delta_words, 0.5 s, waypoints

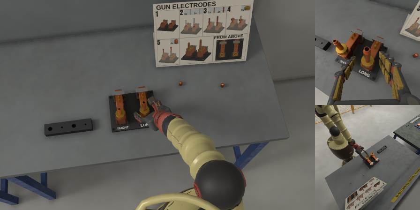R -52 1311 533, -38 76 53, 81 -1 59, 70. Camera 1428, 0 92 39, 100 0 0

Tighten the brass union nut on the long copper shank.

R left 2 down 2 away 4 tipnear 9 ccw 8 tipright 7
